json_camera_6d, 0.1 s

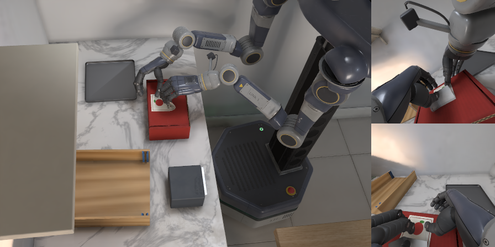R -135 -111 1517, -7 96 26, -100 -7 -3, 42, tips 15 18 125, 21 75 125, 4 74 125, -12 75 122, -28 76 109. L -64 -100 1482, -56 50 66, 82 22 53, 10, tips 15 -35 124, 21 -59 125, 4 -61 125, -13 -56 122, -28 -59 109. Base. Camera 1321, 6 -54 -84
{"right": {"position": [-0.135, -0.111, 1.517], "rotation": [0.010, 0.256, -0.967, -0.997, -0.067, -0.028], "gripper": 0.042, "thumb": [0.015, 0.018, 0.125], "index": [0.021, 0.075, 0.125], "middle": [0.004, 0.074, 0.125], "ring": [-0.012, 0.075, 0.122], "little": [-0.028, 0.076, 0.109]}, "left": {"position": [-0.064, -0.100, 1.482], "rotation": [-0.122, -0.839, 0.530, 0.818, 0.217, 0.532], "gripper": 0.010, "thumb": [0.015, -0.035, 0.124], "index": [0.021, -0.059, 0.125], "middle": [0.004, -0.061, 0.125], "ring": [-0.013, -0.056, 0.122], "little": [-0.028, -0.059, 0.109]}, "base": [0.000, 0.000, 0.000]}

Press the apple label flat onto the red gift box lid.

{"right": {"position": [-0.133, -0.109, 1.520], "rotation": [0.012, 0.262, -0.965, -0.997, -0.066, -0.030], "gripper": 0.047, "thumb": [0.010, 0.013, 0.125], "index": [0.021, 0.075, 0.125], "middle": [0.004, 0.075, 0.125], "ring": [-0.012, 0.075, 0.122], "little": [-0.028, 0.077, 0.109]}, "left": {"position": [-0.060, -0.112, 1.464], "rotation": [-0.105, -0.839, 0.533, 0.799, 0.248, 0.548], "gripper": 0.016, "thumb": [0.015, -0.031, 0.125], "index": [0.021, -0.062, 0.126], "middle": [0.004, -0.062, 0.125], "ring": [-0.013, -0.063, 0.122], "little": [-0.028, -0.065, 0.109]}, "base": [0.000, 0.000, 0.000]}
